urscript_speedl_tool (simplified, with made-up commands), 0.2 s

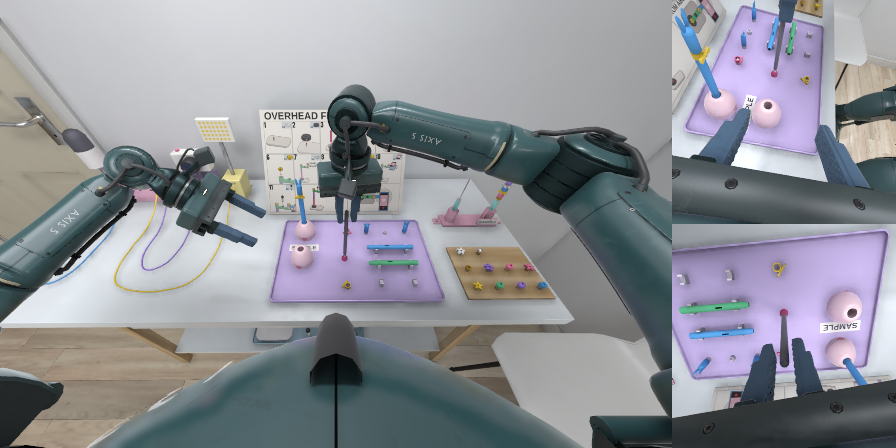R 23 329 345, 0 100 0, -99 0 -15, 18. L -167 333 319, 76 65 1, 0 1 -100, 70. Base. Head 0 46. Camera 491, 0 72 70, 100 0 0

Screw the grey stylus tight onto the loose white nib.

right: speedl(in_tool([0.001, -0.002, 0.000, -0.01, -0.04, -2.06]), a=5)
right: rq_move(212)
left: speedl(in_tool([0.000, 0.000, 0.000, 0.00, 0.00, 0.00]), a=5)
left: rq_move(94)
set_base([0.000, 0.000, 0.00])
set_head([0.00, 0.00])
